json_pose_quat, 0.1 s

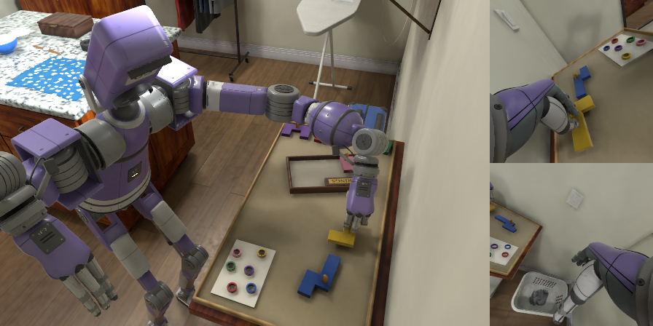R 378 -339 298, 0 0 -100, 100 0 0, 96, tips 15 -12 123, 21 106 124, 4 106 125, -13 107 122. L 645 209 69, 0 0 -100, -37 93 0, 5, tips 15 -36 124, 24 -54 125, 7 -56 125, -10 -41 58. Base. Camera 818 -436 854, -47 58 -67, 81 59 -5
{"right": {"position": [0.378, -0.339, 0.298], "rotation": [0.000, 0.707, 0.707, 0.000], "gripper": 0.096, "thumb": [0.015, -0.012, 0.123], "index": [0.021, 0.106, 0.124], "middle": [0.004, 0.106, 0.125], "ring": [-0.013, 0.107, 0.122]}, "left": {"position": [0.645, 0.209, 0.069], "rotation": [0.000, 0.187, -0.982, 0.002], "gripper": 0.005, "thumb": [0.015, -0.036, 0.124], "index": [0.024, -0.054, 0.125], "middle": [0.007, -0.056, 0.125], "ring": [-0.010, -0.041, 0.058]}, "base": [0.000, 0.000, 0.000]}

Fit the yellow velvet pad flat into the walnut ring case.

{"left": {"position": [0.632, 0.224, 0.103], "rotation": [0.000, 0.247, -0.969, -0.003], "gripper": 0.000, "thumb": [0.016, -0.045, 0.122], "index": [0.022, -0.049, 0.123], "middle": [0.006, -0.052, 0.123], "ring": [-0.010, -0.042, 0.056]}}
